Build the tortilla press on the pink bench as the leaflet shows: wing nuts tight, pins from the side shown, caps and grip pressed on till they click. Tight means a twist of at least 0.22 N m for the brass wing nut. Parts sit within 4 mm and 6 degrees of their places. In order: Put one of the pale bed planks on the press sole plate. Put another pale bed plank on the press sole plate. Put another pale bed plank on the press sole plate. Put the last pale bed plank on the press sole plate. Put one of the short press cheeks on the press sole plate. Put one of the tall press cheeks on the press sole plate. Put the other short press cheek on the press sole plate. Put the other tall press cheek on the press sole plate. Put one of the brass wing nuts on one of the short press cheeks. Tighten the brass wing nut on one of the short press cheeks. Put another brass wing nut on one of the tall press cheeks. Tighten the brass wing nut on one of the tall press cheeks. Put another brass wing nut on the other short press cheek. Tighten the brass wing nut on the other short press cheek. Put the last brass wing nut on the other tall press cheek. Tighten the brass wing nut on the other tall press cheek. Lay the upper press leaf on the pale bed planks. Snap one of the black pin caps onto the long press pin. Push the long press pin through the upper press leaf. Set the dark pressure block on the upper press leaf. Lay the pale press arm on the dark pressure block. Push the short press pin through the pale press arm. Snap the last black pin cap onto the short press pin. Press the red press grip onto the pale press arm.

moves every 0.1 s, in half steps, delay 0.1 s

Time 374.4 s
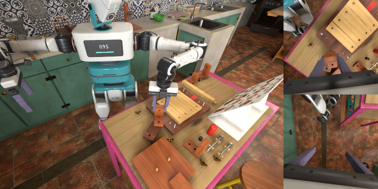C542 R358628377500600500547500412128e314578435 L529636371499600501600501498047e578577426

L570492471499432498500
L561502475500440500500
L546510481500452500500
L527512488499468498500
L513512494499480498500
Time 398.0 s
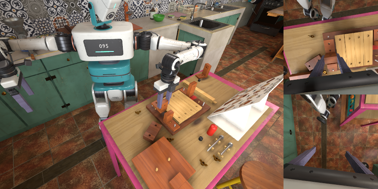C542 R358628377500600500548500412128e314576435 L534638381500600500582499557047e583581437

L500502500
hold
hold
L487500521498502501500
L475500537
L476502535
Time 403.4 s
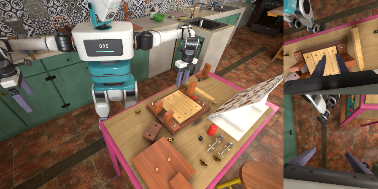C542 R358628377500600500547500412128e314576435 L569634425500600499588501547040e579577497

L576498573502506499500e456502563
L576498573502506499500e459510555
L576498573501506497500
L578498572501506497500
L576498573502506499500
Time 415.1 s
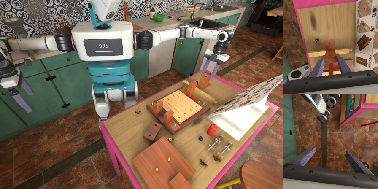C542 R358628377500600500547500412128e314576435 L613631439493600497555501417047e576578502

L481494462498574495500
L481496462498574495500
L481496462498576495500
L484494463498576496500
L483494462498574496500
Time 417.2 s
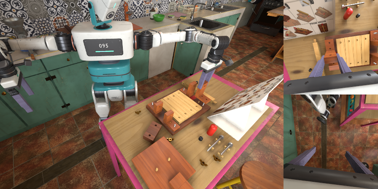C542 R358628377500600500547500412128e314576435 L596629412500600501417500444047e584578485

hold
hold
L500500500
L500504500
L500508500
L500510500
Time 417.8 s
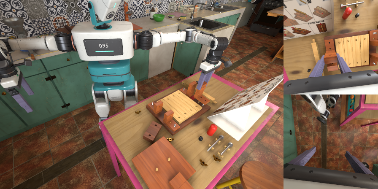C542 R358628377500600500547500412128e314576435 L596630412500600500417500444047e584577484

L500510500
L500508500
L501508502
L500510500
L500510500
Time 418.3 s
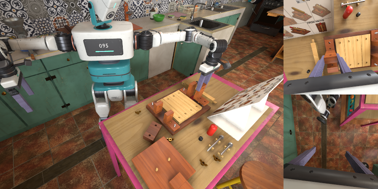C542 R358628377500600500547500412128e314576435 L596633412500600501417500444047e584577485

L500510500
L498510501
L498510501
L500510500
L500508500
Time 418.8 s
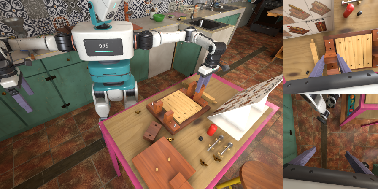C542 R358628377500600500547500412128e314576435 L595636412500600500417500444047e584577485

L500508500
L500510500
L500510500
hold
hold
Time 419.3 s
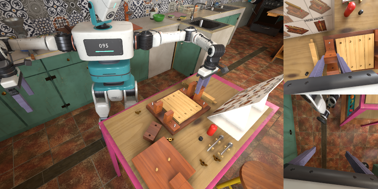C542 R358628377500600500547500412128e314576435 L596639412500600500417500444047e584577486

L500502500500500500512
hold
hold
hold
hold
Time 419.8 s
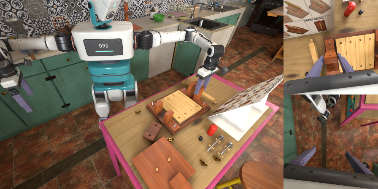C542 R358628377500600500547500412128e314576435 L596639412500600500417500444059e583577486

hold
L500478500
L500458500500498500474
L499448498500496500500
L498450490500492500500
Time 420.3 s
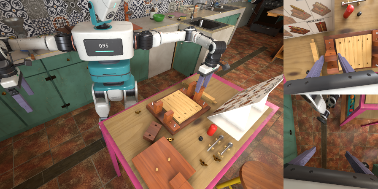C542 R358628377500600500547500412128e314576435 L596633412500600500418500443059e584577486

L494464463500482500500
L489482437503474501500
L486502419503468501500
L483514413499464498500
L479520413499464498500
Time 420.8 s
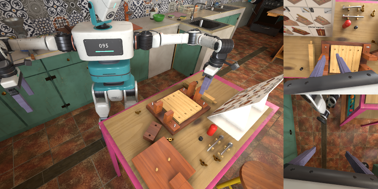C542 R358628377500600500547500412128e314576435 L593628397499600501433500426035e587577472

L472524414499464498500
L468526414499464498500
Re500502500 L463524418497464499500e492502427
L457524423497464499500e489500431
L451522425497464499500e485502432
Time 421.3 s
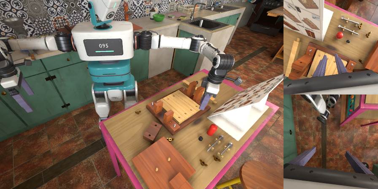C542 R358628377500600500548500412128e314576435 L584634374500600501462501407033e586578450

L445524430500466500500
L440524435500466500500
L434524440497464499500
L429524444497464499500
L426522452500464500500
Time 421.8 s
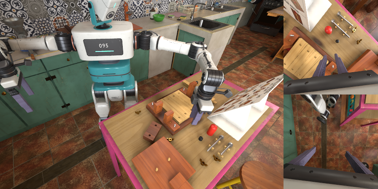C542 R358628377500600500547500412128e314576435 L567641356500600501496501400033e580580431

L421522456500464500500
L421526461498464501500e471508454
L423528464498466501500e470508458
L438534473500470500500e472510462
L454536481500476500500
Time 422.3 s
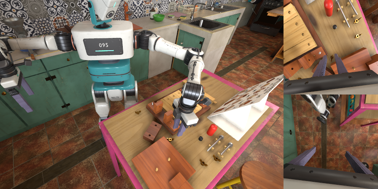C542 R358628377500600500547501412128e314575435 L546648345500600500529501404033e572583417

L475528487498482501500
L491520495500490500500
L497512499500496500500
hold
L500502500
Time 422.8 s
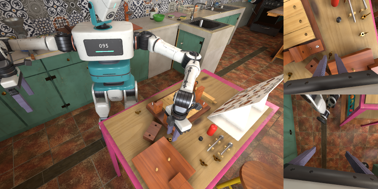C542 R358628377500600500547500412128e314576435 L541654343500600501540501408033e568586412

hold
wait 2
L498506501500506500500
L499512503500514500500
L499518503500516500500
L501522502500514500500
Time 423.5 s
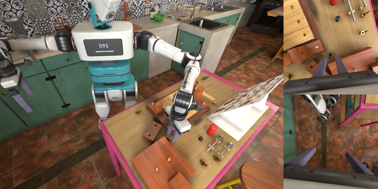C542 R358628377500600500547500412128e314576435 L541656343500600500535500406033e568586413

L501524502500510500500
L500526500
L500526500
L500524500
L500514500
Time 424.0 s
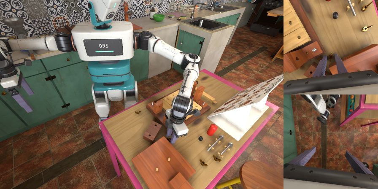C542 R358628377500600500547500412128e314576435 L541663343500600501528501404033e568589413

hold
hold
L500500500500500500466
hold
hold
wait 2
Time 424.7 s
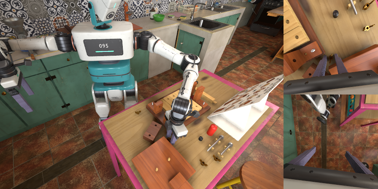C542 R358628377500600500547500412128e314576435 L541664343500600500528500404028e568590413

hold
hold
hold
L500480500
L500456500
L500436500
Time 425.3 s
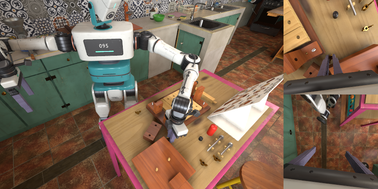C542 R358628377500600500547500412128e314576435 L541661343500600500528500404015e568589413

L500426500
L500414500
L500406500e501456497
L500410500
L500422500
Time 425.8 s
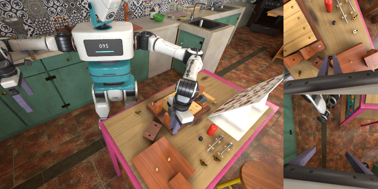C542 R358628377500600500547500412128e314576435 L541639343500600500528500404015e569581413

L498440501
L500460500
L500480500
L500494500
hold
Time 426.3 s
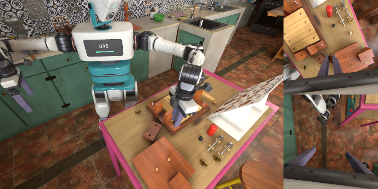C542 R358628377500600500547500412128e314576435 L541627343500600501528501404015e568575411

hold
B496500501
B483500502
B468500503
L501496506497500499500 B458500504
L500496504 B457500505
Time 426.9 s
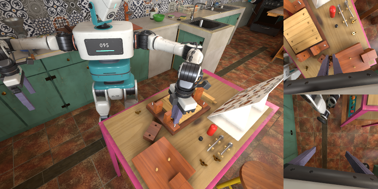C542 R358628383500600501548501412128e313576441 L541627350500600501529501404015e567575419

B465500504
B481500502
hold
hold
hold
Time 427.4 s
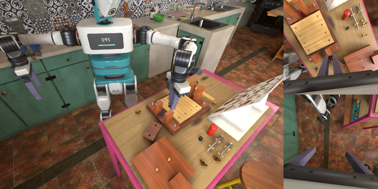C542 R358627398500600500549500413128e312576455 L541627367500600499530499405015e567575436

hold
hold
hold
L499502503500498500500
L490504517500492500500
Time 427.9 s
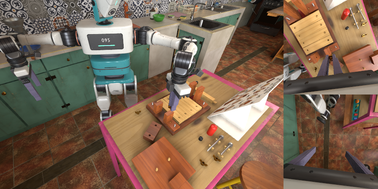C542 R358628397500600500549500413128e312576454 L541627366500600500530500405015e567575435

L480508533500484500500
L469512549500476500500
L463516560501472502500
L459518566503468501500
L457518570503466501500
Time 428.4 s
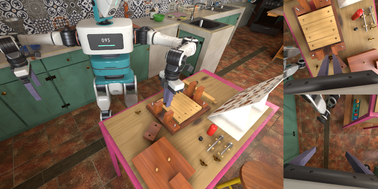C542 R358628397500600500549500413128e312576454 L535630376501600499546499411015e572577441

L457518572503466501500
L458520569501468502500
L459532566501478502500e512504521
L463544560503490501500
L477552537
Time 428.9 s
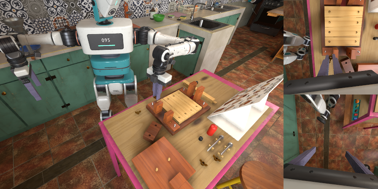C542 R358628397500600500549500413128e312576454 L524636395501600499569499428015e576580448

L490556513
L499542503501500502500
L502524499
L500512500
L500506500
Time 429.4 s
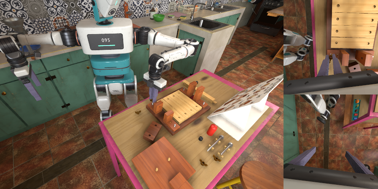C542 R358628397500600500549500413128e312576454 L521648400500600500570500429015e577584450

hold
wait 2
L500502500500498500500
L502506499500494500500
L501508497500494500500
L501510497500496500500
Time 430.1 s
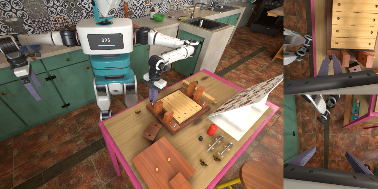C542 R358628397500600500549500413128e312576454 L521649400500600500571500430015e577584450

L500510500
L500510500
L500510500
L500510500
L500512500
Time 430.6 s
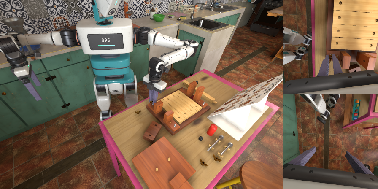C542 R358628397500600500549500413128e312576454 L521651400500600500573500431015e577585450

L500510500
L500508500
hold
hold
L501502497500528500500
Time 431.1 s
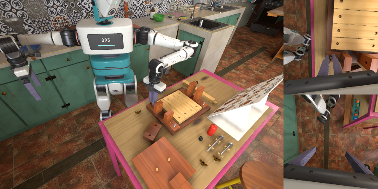C542 R358628397500600500549500413128e312576454 L521654400500600500573500431015e577586450

L501502497500560500500
L501502497500580500500
L501502497500590500500e503492501
L501502497500590500500
L499502498500582500500
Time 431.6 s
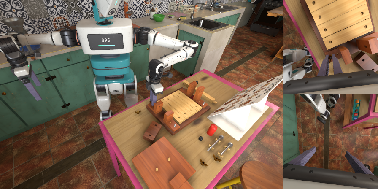C542 R358628397500600500549500413128e312577454 L521654400500600500525500403015e577585450

L499502498500560500500
L499502498500538500517
L500502500500518500500
hold
hold
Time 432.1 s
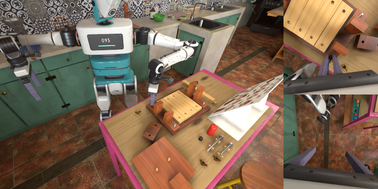C542 R358628397500600500549500413128e312577454 L521654400500600500477500403015e577585450

hold
hold
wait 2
L483488512500498500500
L471480524498494501500
L477486528498492501500
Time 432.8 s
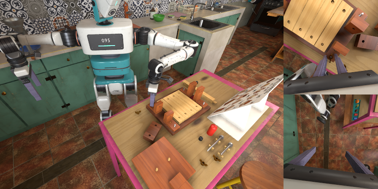C542 R358628397500600500549500413128e312577454 L520653401500600501478501402032e577585449

L491496528500492500500
L501500526502492499500
L509500525502492499500
L524500520502492499500
L537500510503492501500
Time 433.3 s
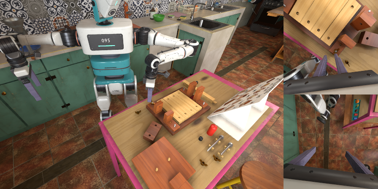C542 R358628397500600500549500413128e312577454 L517651407500600499485499401032e578585452

L543502498500490500500
L545502493501490497500
L535502485501490497500
L513500475500490500500
L498500470500492500500
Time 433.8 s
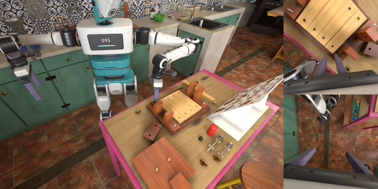C542 R358627397500600500549500413128e312577454 L527651407500600500493500400031e581584459

L493500470499492498500
L477500477499492498500e488494468
L461500487498492501500
L455500496498492501500
L452500506500492500500
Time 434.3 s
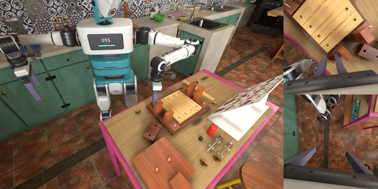C542 R358627397500600500549500413128e312576454 L523651401500600500501500400032e578584452

L467500515500492500500
L484500523500492500500
L495500528501492502500
L502502530501492502500
L518502525500492500500
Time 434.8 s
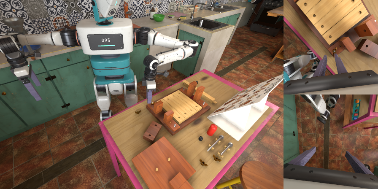C542 R358628397500600500549500413128e312577454 L515651405500600500509500400032e576584449

L533500516502492499500
L543500507502492499500
L545502504502490499500
L536502493500490500500
L517500479500492500500
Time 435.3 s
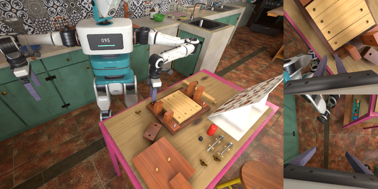C542 R358628397500600500549500413128e312577454 L523652409500600500517500401032e580584458

L507500471501492497500
L500500470499492498500
L483500472498492501500
L466500478498490501500
L456500485499492498500
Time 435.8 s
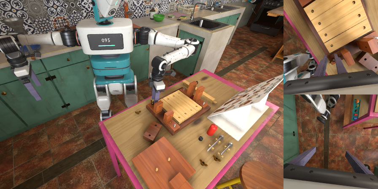C542 R358627397500600500549500413128e312577454 L524652403500600501524501403031e579585454

L453498493500494500500
L465500505500492500500
L480500518498492501500
L487500525498492501500
L494500531501492502500
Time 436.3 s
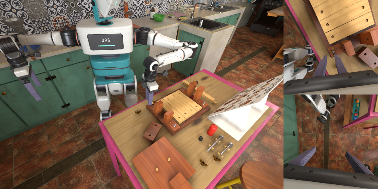C542 R358628397500600500549500413128e312577454 L515652402500600499532499405032e575586447

L511502530503492501500
L528502525503492501500
L539500518502492499500
L544500515502492499500e514488536
L540502506503490497500
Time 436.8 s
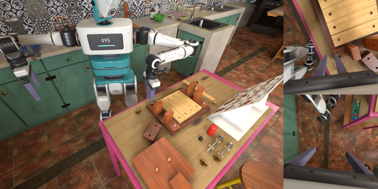C542 R358628397500600500549500413128e312577454 L517652407499600499538499408032e578585454

L524502485502490499500
L513502475502490499500
L509502467499490498500
L493500466497492499500
L472500471499492498500
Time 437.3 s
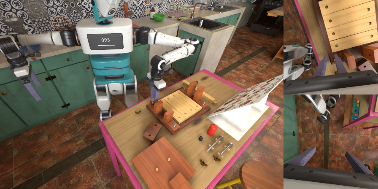C542 R358628397500600500549500413128e312576454 L524652405500600501546501411031e579584455

L460498474499492498500
L457500482498492501500
L466500498498492501500
L477500512500492500500
L482500523501492502500
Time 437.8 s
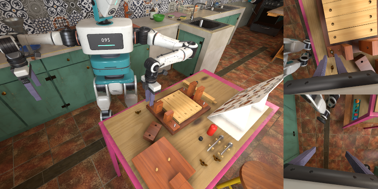C542 R358628397500600500549500413128e312576454 L515652400500600500553500415032e574586446

L488500527501492502500
L505500531500492500500
L520500530500492500500
L532502527503492501500
L537502525502492499500
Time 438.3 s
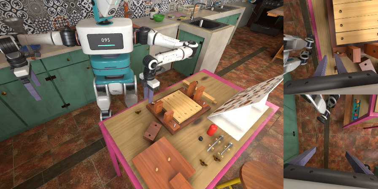C542 R358628397500600500549500413128e312576454 L515652406500600499559499419032e576586450

L538502516504490498500
L535504500505490498500
L532506484505488496500
L527506473502488495500
L516508462500488496500e489498476
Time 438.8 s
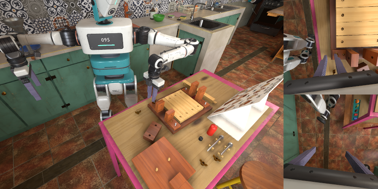C542 R358628397500600500549500413128e312576454 L520651407498600500564502423029e579585455

L502508460498490496500e486496469
L499508468498494496500
L504510470
L506514475
L505520478
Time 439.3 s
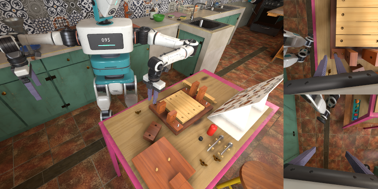C542 R358627397500600500549500413128e312576454 L520652403501600503569501428029e577585450

L505522478
L505524478495500502471
hold
hold
hold
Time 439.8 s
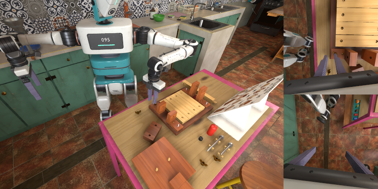C542 R358627398500600500549500413128e312576454 L521652402502600501570499429018e577585450

hold
hold
hold
hold
L484522498501536508500
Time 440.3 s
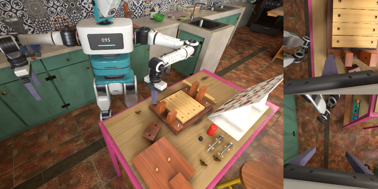C542 R358627397500600500549500413128e312576454 L523652400503600500570497429000e577585450

L482522499503570507500
L484524498502578505500
L486524498501576506500
L485524496501570508500
L487524495501562508500
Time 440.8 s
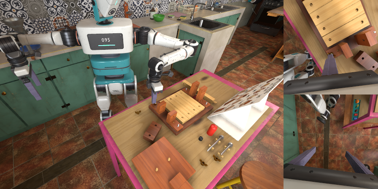C542 R358627397500600500549500413128e312576454 L523652400503600500519499402000e577585450

L486524493501560508500
L485524491499556507500e501500502
L485524491499542507500
L485524491499530507500
L486524489499524507500
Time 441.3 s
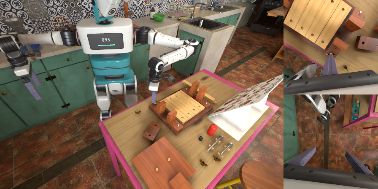C542 R358627398500600500549500413128e312576454 L523652401503600501475502403000e577584450

L486524489499522507500
L486524489499522507500
L486524489499522507500
L486524489499522507500
L486524489497522508500
